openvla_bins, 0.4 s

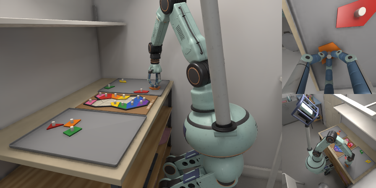R 99 -63 1321, 3 94 33, -60 -25 76, 11, tips 0 -13 147, 12 7 147, -12 7 148. Base. Camera 404, -4 -94 -33

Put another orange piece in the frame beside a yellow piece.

127 115 123 128 128 128 0 128 138 123 118 123 121 139 122 120 128 128 128
